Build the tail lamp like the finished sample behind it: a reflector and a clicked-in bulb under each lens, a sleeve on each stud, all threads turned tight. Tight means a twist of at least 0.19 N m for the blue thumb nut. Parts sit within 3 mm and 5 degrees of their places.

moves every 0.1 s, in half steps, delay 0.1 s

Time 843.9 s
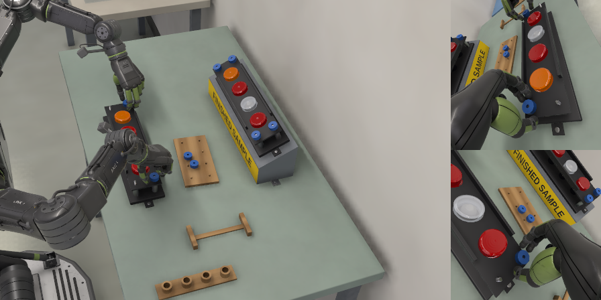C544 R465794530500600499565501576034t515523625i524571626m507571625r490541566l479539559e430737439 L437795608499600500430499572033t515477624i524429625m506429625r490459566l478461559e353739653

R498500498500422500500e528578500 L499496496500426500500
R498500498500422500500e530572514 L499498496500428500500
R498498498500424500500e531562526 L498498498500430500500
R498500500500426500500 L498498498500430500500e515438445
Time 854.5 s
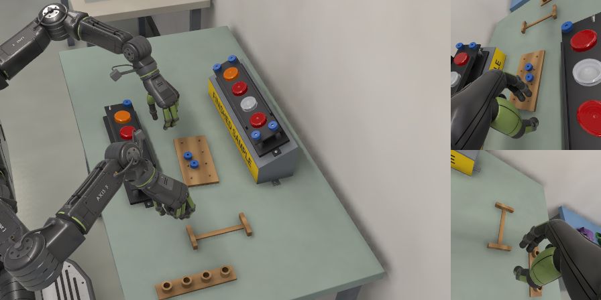C544 R481779486500600500600500496033t515523624i524571625m506571625r490540566l478539559e418744422 L467791582500600500422500563037t515479624i524427625m506427626r490460566l479461559e384745638

L528504473500464500500
L527504475500462500500
L527504475500462500500
L528504473500464498500
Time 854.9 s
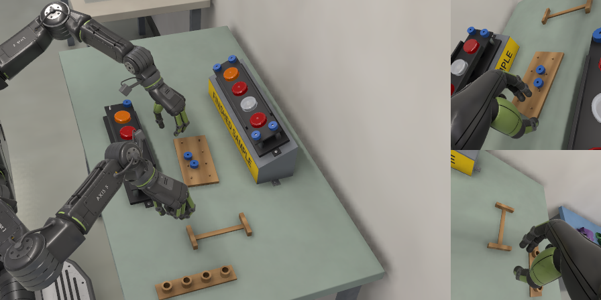C544 R481779486500600500600500496033t515523624i524571625m506571625r490540566l478539559e418743422 L473792576499600500408499539037t515479624i524427625m506427626r490460566l479461559e388738630

L528504473500464498500e525474445
L528504473500464500500e526476441
L528504473498462500500e526482439
L528506473498462500500
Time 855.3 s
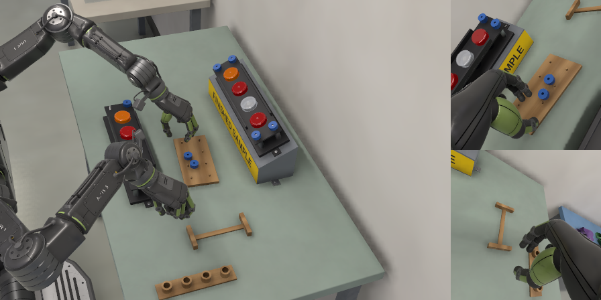C544 R481779486500600500600500496033t515523624i524571625m506571625r490540566l478539559e418743422 L480793570500600500401500512037t515479624i524427625m506427626r490460566l479461559e393733619

L525506475500466500500
L523504479500470500500e526512453
L516502486500476500500e522518469
L509500491500486498500
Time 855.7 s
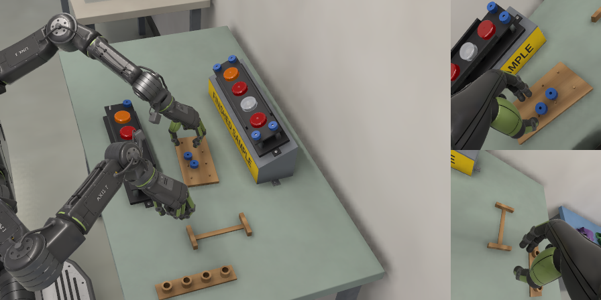C544 R481779486500600500600500496033t515523624i524571625m506571625r490540566l478539559e418743422 L486795564500600500401500488037t515479624i524427625m506427626r490460566l479461559e399733607

L502500496500494498500
hold
hold
L498498500500500500500
hold
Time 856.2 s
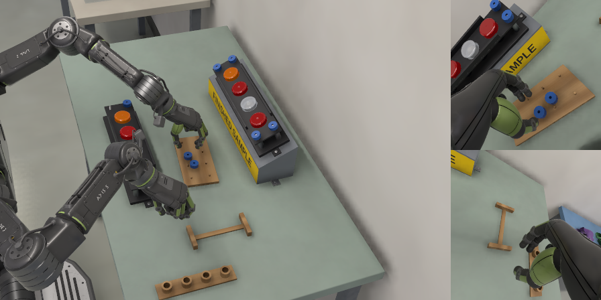C544 R481779486500600500600500496033t515523624i524571625m506571625r490540566l478539559e418743422 L487795564500600500401500483037t515479624i524427625m506427626r490460566l479461559e400734604

R498498502
R498496504
hold
hold
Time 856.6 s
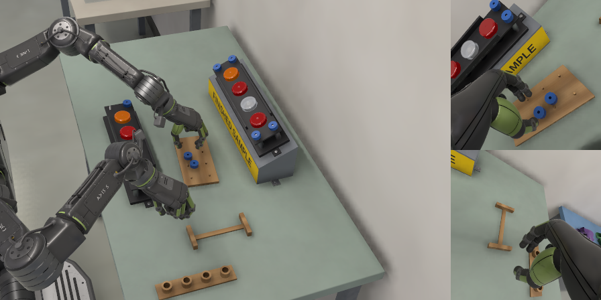C544 R481779487500600500600500496033t515523624i524571625m506571625r490540566l478539559e418743422 L487795563500600500401500483037t515479624i524427625m506427626r490460566l479461559e400734604

hold
L496510503
L496524503
L496536503
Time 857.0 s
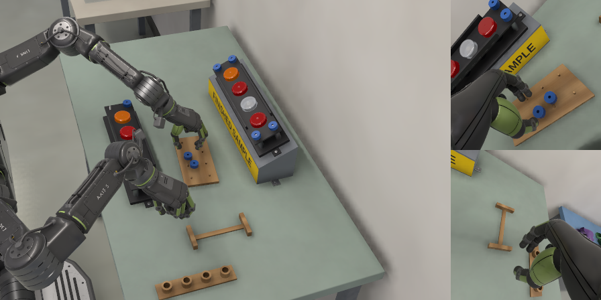C544 R481779486500600500600500496033t515523624i524571625m506571625r490540566l478539559e418743422 L487797564500600500401500483037t515479624i524427625m506427626r490460566l479461559e401735604

L496538503
L496534501e509528507
L496524501t500493500i500505500m500506500e509528507
L498514502t500487500i500512500m500512500
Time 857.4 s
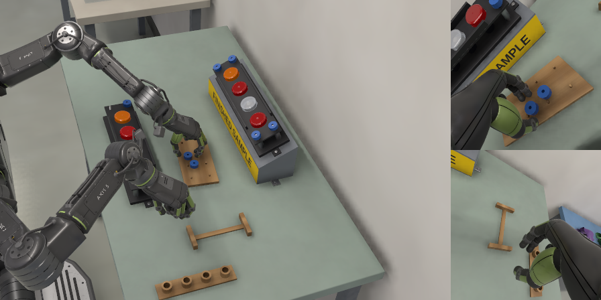C544 R481779487500600500600500496033t515523624i524571625m506571625r490540566l478539559e418743422 L487805564500600500401500483037t515479624i524427625m506427626r490460566l479461559e402739606

R496496501 L498504502t500488500i500512500m500512500
Lt500497499i499501500m500502499
Lt501494498i499501499m500501498r500500498l500499499
Lt502488496i499504498m500504497r500500497l501500497
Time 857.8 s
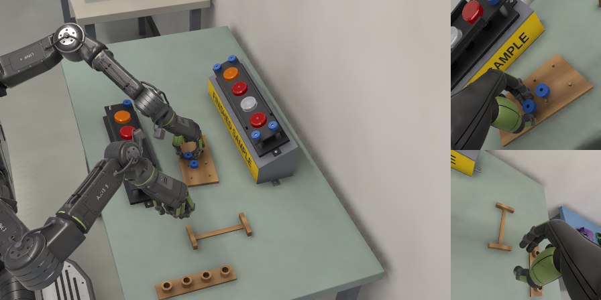C544 R481779487500600500600500496033t515523624i524571625m506571625r490540566l478539559e418743422 L487806564500600500401500483020t515471625i524435626m506436626r490460566l479461559e402741607

Lt501487496i499506498m500506498r500500497l501499497
Li499507498m500507498r500500497
Lr500500497l501500498
Lr500500497l500500498
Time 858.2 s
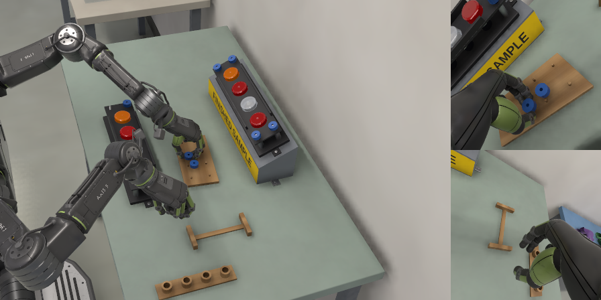C544 R481779487500600500600500496033t515523624i524571625m506571625r490540566l478539559e418743422 L487807564500600500401500483018t515468624i524435625m507437625r490460562l479460556e402741607

L496496503m499506498r500500497l500500498
hold
Lr500499497l500499498
hold
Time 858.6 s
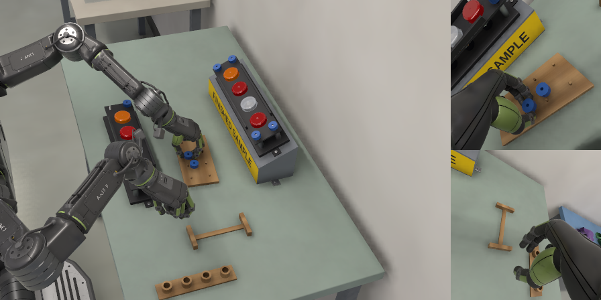C544 R481779487500600500600500496033t515523624i524571625m506571625r490540566l478539559e418743422 L487806564500600500401500483017t515469624i524435625m506437625r490460559l479460554e402741607

hold
L494474503m500505498r499499498l500499498
L483452508
L458440525500498500500
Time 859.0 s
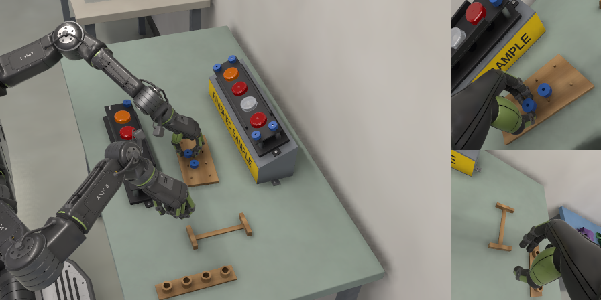C544 R481779487500600500600500496033t515523624i524571625m506571625r490540566l478539559e418743422 L485802565500600500401500483017t515469624i524435625m506437625r490458556l478459551e401738608

L432444542500494502500
L417448552498494500500e440446561
L410456555498494500500e431450562
L408466557500494502500e428462561
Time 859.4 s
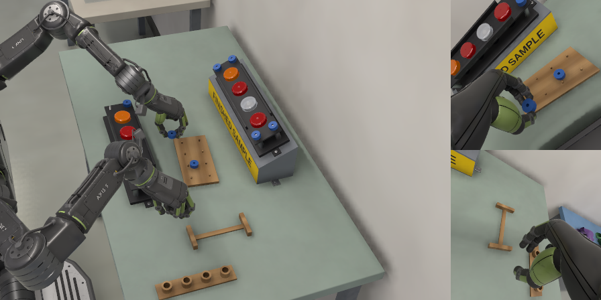C544 R481779487500600500600500496033t515523624i524571625m506571625r490540566l478539559e418743422 L472792574501600500402501479017t515469624i524435625m506437625r490458556l478458551e392730618

L406476556500494502500
L406482558500494502500
L403488560500494502500
L403492560500494502500t499489497i499507498r500498500e416494556
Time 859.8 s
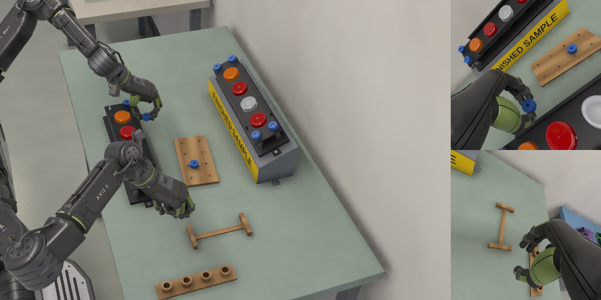C544 R481779487500600500600500496033t515523624i524571625m506571625r490540566l478539559e418743422 L452787586500600499403500475017t515469624i524435625m506437625r490458556l478458551e375724632

L404494558500494500500e411498551
L408494557502494500500
L414494553502494502500
L434496542500494502500
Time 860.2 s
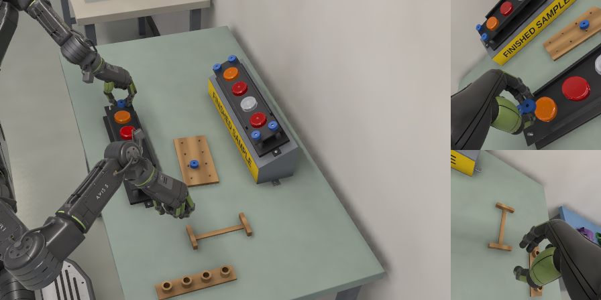C544 R481779487500600500600500496033t515523624i524571625m506571625r490540566l478539559e418743422 L432786598501600500404501471017t514469624i524436625m506437625r490457556l478458551e356724644

L456498527
L478498513
hold
hold
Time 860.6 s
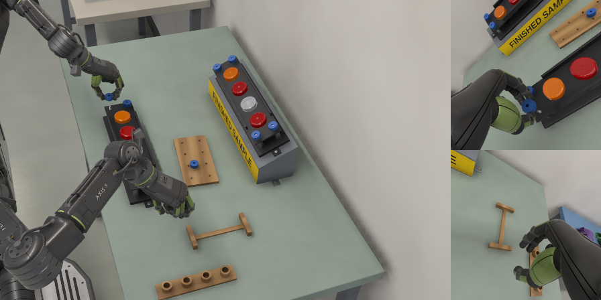C544 R481779487500600500600500496033t515523624i524571625m506571625r490540566l478539559e418743422 L424786603500600499405500469017t514469624i524436625m506437625r490457556l478458551e345728650

hold
hold
hold
L498512502
L496524503
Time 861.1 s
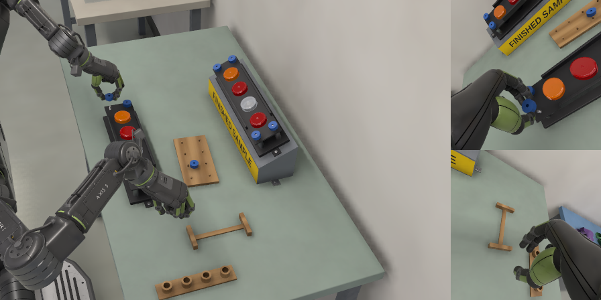C544 R481779487500600500600500496033t515523624i524571625m506571625r490540566l478539559e418743422 L424786603500600500405500469017t514469624i524436625m506437625r490457556l478458551e346728649

L496530503
L498530502
L498528500t502488497e508502499
L498522500
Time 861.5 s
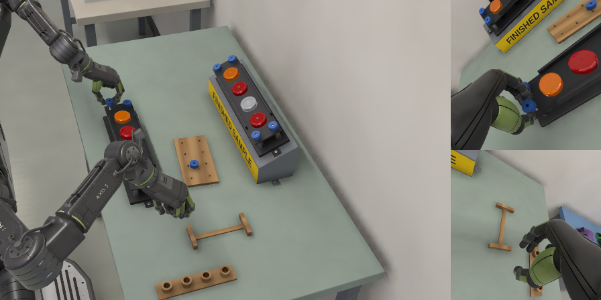C544 R481779487500600500600500496033t515523624i524571625m506571625r490540566l478539559e418743422 L424793604500600500405500469017t514469624i524436625m506437625r490457556l478458551e347730651

L498510500
L498502500
hold
hold
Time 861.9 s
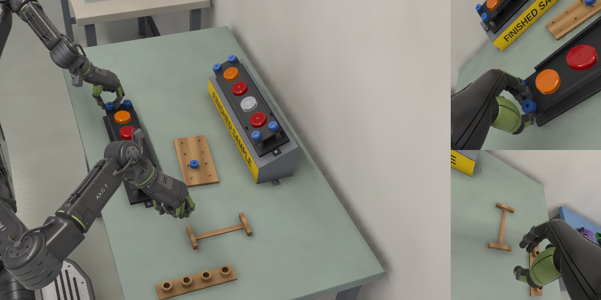C544 R481779487500600500600500496033t515523624i524571625m506571625r490540566l478539559e418743422 L424795604500600500405500469017t514469624i524436625m506437625r490457556l478458551e348730651

R501502510500494500500t500498500i500502500m500502500
R503504525500488500500
R505508541500478500500
R507510553500470500500
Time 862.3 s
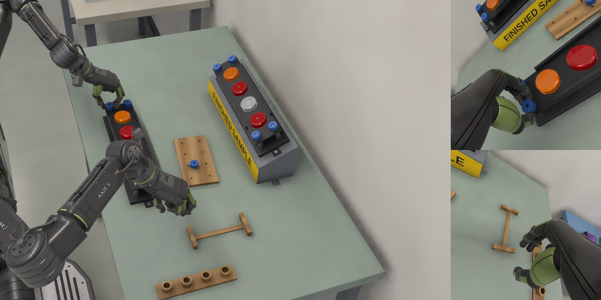C544 R481780492500600500600500506037t515521624i524572625m506573625r490540566l478539559e420742424 L424795604500600500405500469017t514469624i524436625m506437625r490457556l478458551e348730651

R510512564500466500500
R509514568500464500500
R509514568500464500500e524488531
R509514568502464500500e524490533 L498500500
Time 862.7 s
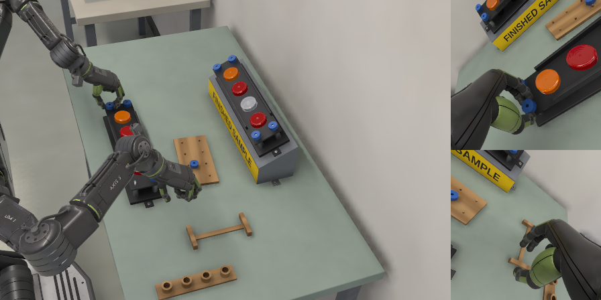C544 R484783506499600499595501532037t515521624i524573625m506573625r490540566l478539559e426740430 L424795604500600500405500469017t514469624i524436625m506437625r490457556l478458551e348730651

R509514568502464500500e528496536
R510514566502464498500e528500536
R510514566500464498500
R509514568500464500500
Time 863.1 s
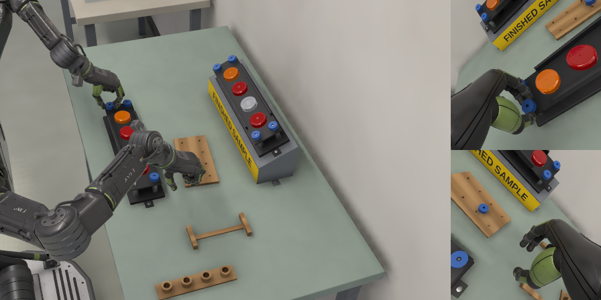C544 R486787520500600499583501556037t515521624i524573625m506573625r490540566l478539559e432740439 L424795604500600500405500469017t514469624i524436625m506437625r490457556l478458551e348730651

R509514568502464500500
R508516566502464500500
R508514566502464500500
R509514568500464500500
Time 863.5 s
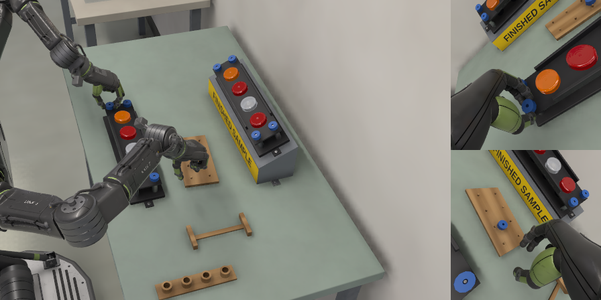C544 R488790533499600499567501574037t515521624i524573625m506573625r490540566l478539559e437741447 L424795604500600500405500469017t514469624i524436625m506437625r490457556l478458551e348730651

R509514568500464498500e527514558
R508514566502464498500
R508512560502466500500
R507512553500470500500
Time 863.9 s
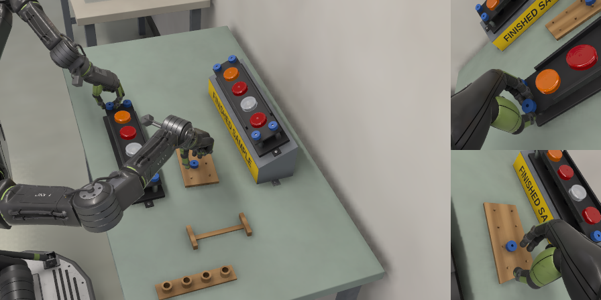C544 R491793548500600500545500589037t515521624i524573625m506573625r490540566l478539559e443745459 L424795604500600500405500469017t514469624i524436625m506437625r490457556l478458551e347730651

R505508539500478498500
R501504524500486498500
R499502510
hold
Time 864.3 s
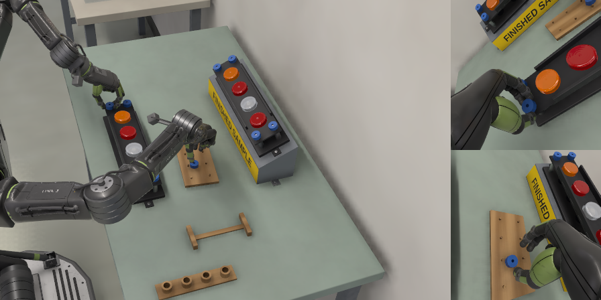C544 R492795556500600499531500595037t515521624i524573625m506573625r490540566l478539559e447750469 L424795604500600500405500469017t514469624i524436625m506437625r490457556l478458551e347730651

hold
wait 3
R501496496
hold
hold
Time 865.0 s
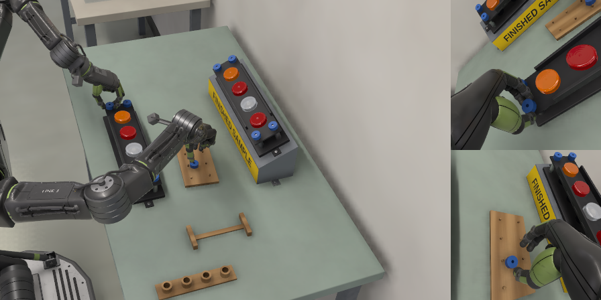C544 R492795556500600500531500595037t515521624i524573625m506573625r490540566l478539559e447750469 L424795604500600500405500469017t514469624i524436625m506437625r490457556l478458551e347730651

hold
R498510498
R496524498
R495534495502500502500
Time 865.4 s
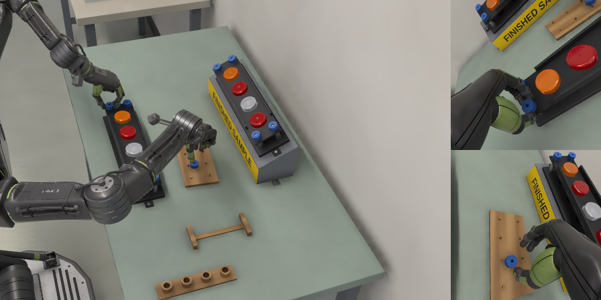C544 R493796556500600500531500595037t515521624i524573625m506573625r490540566l478539559e447750469 L424795604500600499405500469017t514469624i524436625m506437625r490457556l478458551e347730651

R496536498e502512496
R498530498
R496522499t500506500i500494500m500494500
R498512500t500512500i500488500m500488500 Lm500504499
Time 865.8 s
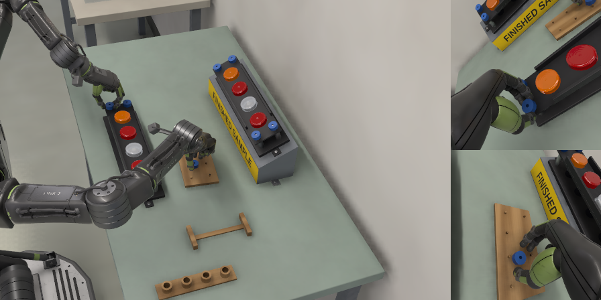C544 R492804555499600500531500595037t515521624i524573625m506573625r490540566l478539559e447753468 L424795604500600500405500469017t514469624i524436625m506437625r490457556l478458551e347730651

R498504500t500511500i500488500m500488500
Rt500502500i500498500m500499500
Rt501505498i499498498m500500498r500500499l501500499
Rt502511496i499496497m500497497r500500497l501500497
